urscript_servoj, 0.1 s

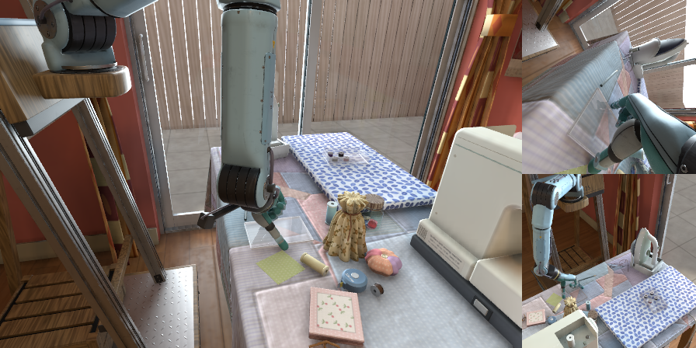R joints 41 67 -10 109 -102 -56 -42, 597 -309 13, 50 0 -86, 0 100 0, 72, tips 15 -12 123, 15 106 124, 6 44 74, -10 40 66, -21 39 60. Torso joints 740. Camera 437 -851 431, 20 87 -44, 98 -21 1
servoj([0.7203, 1.1740, -0.1751, 1.9078, -1.7868, -0.9785, -0.7353])
rq_move(63)
set_thumb([0.015, -0.012, 0.123])
set_index([0.015, 0.106, 0.124])
set_middle([0.006, 0.044, 0.074])
set_ring([-0.010, 0.040, 0.066])
set_little([-0.021, 0.039, 0.060])
set_torso([0.740])

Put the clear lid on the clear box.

servoj([0.7226, 1.1883, -0.1734, 1.8978, -1.7833, -0.9768, -0.7403])
rq_move(64)
set_index([0.016, 0.105, 0.124])
set_ring([-0.010, 0.040, 0.067])
set_little([-0.021, 0.038, 0.060])
